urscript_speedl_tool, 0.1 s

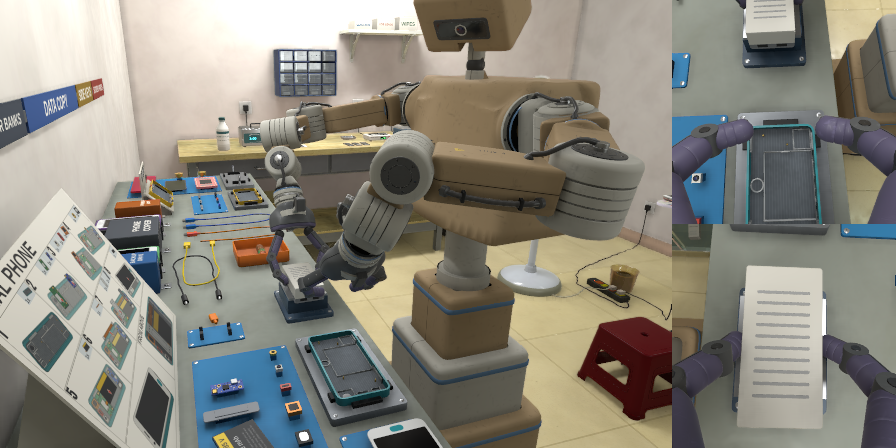R -67 398 853, 18 82 -54, -95 0 -31, 50, tips 0 -35 145, 0 32 146. L 2 349 692, -21 74 64, 95 0 31, 42, tips 0 29 132, 0 -29 133. Base. Camera 460, 0 32 95, 100 0 0

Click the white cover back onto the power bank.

speedl(in_tool([0.003, -0.003, 0.001, 0.00, 0.00, 0.00]), a=5) # right
rq_move(144) # right
set_thumb([0.000, -0.023, 0.002]) # right
set_index([0.000, 0.024, 0.002]) # right
speedl(in_tool([0.000, 0.000, 0.000, 0.00, 0.00, 0.00]), a=5) # left
rq_move(146) # left
set_thumb([0.000, 0.000, 0.000]) # left
set_index([0.000, 0.000, 0.000]) # left
set_base([0.000, 0.000, 0.00])
